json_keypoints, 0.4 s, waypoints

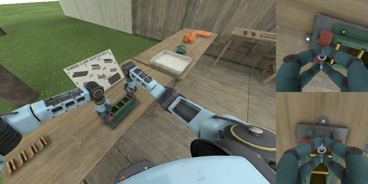R 595 -151 99, 0 0 -100, -82 -57 0, 0, tips 19 -6 130, 19 7 130, -19 6 130, -19 -8 130. L 478 56 98, -1 0 -100, 69 -73 0, 0, tips 18 8 129, 19 -6 131, -19 -8 130, -19 6 130. Base. Camera 126 -30 641, 62 -24 -75, -36 -93 0
{"right": {"points": [595.1, -151.0, 219.1, 603.2, -145.4, 99.1, 586.8, -156.8, 99.1], "thumb": [19.2, -6.5, 130.2], "index": [18.6, 7.3, 130.2], "middle": [-18.6, 6.1, 130.3], "ring": [-18.6, -8.2, 129.9]}, "left": {"points": [479.7, 56.1, 218.2, 485.2, 48.4, 98.1, 471.5, 62.9, 98.2], "thumb": [18.3, 8.4, 129.4], "index": [18.6, -5.7, 130.7], "middle": [-18.6, -8.4, 129.9], "ring": [-18.6, 5.6, 130.1]}, "base": [0.0, 0.0, 0.000]}

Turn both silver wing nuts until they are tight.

{"right": {"points": [592.5, -147.1, 219.8, 600.6, -141.4, 99.8, 584.2, -152.9, 99.8], "thumb": [19.0, -7.7, 130.3], "index": [18.6, 8.4, 130.3], "middle": [-18.6, 7.1, 130.3], "ring": [-18.6, -9.3, 129.9]}, "left": {"points": [481.4, 59.5, 220.2, 489.2, 52.1, 100.3, 475.3, 66.5, 100.1], "thumb": [18.2, 9.6, 129.6], "index": [18.6, -6.8, 130.7], "middle": [-18.6, -9.4, 130.0], "ring": [-18.6, 6.7, 130.2]}, "base": [0.1, 0.0, 0.000]}
